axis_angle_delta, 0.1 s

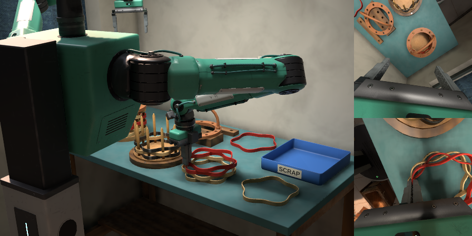R 391 -131 60, 0 -1 -100, 98 -18 0, 2. L 648 295 444, 0 0 -100, -57 82 0, 110. Base. Camera -890 -1016 746, 77 55 -32, 57 -82 -4

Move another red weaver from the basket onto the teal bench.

right position: 0.0 0.0 0.0; gripper: 0.0
left position: -0.5 -0.5 -0.4
base: 0.0 0.0 0.0
